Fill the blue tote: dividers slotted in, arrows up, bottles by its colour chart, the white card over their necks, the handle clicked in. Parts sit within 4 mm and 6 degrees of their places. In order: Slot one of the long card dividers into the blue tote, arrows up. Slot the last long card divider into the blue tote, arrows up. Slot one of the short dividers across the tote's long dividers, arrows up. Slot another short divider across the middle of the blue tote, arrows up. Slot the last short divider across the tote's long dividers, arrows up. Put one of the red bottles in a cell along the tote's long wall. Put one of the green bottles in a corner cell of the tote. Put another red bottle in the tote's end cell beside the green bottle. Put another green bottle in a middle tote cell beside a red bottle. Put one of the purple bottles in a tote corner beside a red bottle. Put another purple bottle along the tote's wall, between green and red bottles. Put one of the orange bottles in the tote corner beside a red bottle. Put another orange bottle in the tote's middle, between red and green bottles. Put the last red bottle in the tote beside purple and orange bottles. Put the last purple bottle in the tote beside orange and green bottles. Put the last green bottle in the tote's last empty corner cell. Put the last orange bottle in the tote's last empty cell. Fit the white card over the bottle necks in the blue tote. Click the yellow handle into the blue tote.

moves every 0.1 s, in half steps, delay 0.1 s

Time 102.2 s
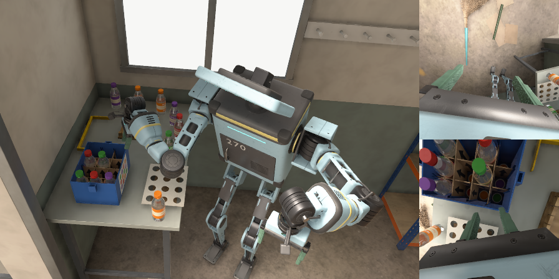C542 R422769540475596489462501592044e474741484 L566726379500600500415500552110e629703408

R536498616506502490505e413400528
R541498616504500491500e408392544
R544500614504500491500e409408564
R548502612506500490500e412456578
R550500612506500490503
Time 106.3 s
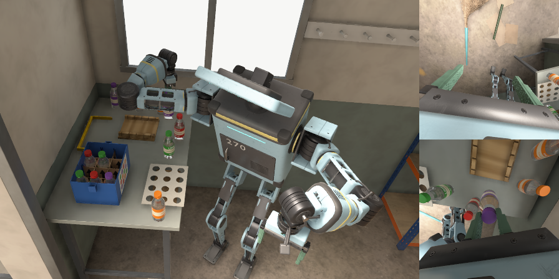C542 R459754614500600499462501593030e428710540 L566726379500600500415500552110e629703408

R429468404e543470368
R427470405e553468379
R427470405e558474394
R428470402e566470404
R430470406e564474418
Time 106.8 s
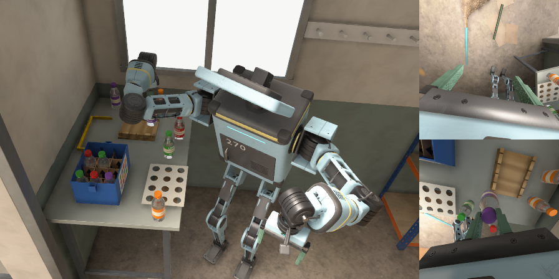C542 R439745587500600500462500593030e443702508 L566725379500600500415500552110e629703408

R430470406e564472432
R426470403e561470444
R427470405e551478459
R430470406e545478468
R429470404e536480477
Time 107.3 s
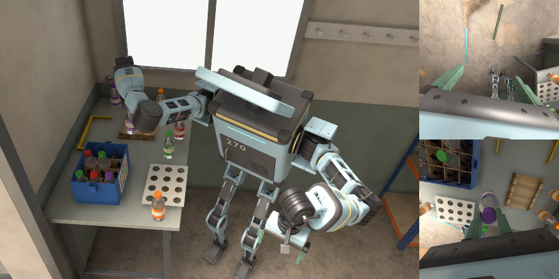C542 R419737561500600500462500593030e459695494 L566725379500600500415500552110e629703408

R427470405e528474488
R427470405e517472498
R427468405e508480503
R427472405500500500500e498480510
R426470403e489476519
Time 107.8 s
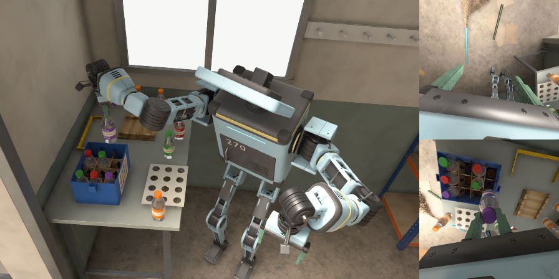C542 R399729534500600500462500593030e463689493 L566725379500600500415500552110e629703408

R427474405e476490523
R431488412e467500528
R438508422
R460528451
R482542482
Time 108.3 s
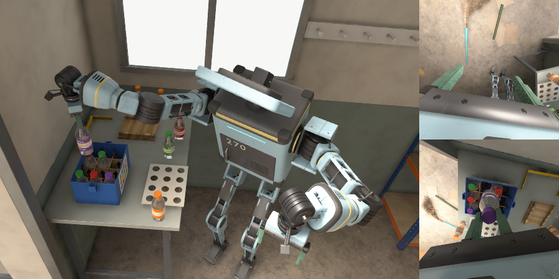C542 R381726509499600500462500593030e456690499 L566726379500600500415500552110e629703408

R495528498
R499508503
hold
R501500502
R500504500
